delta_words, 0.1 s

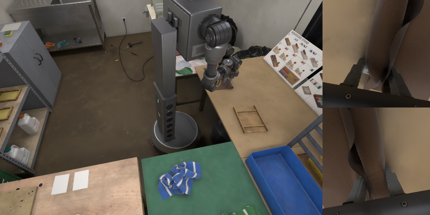R 520 1007 1092, -1 100 8, 100 0 9, 34. L 508 1005 1235, 0 100 0, -100 0 -8, 46. Base. Camera 1864, -3 77 63, 100 4 0

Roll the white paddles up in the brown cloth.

R left 1 up 1 tipaway 0 close 5 L right 0 close 3 B500500500
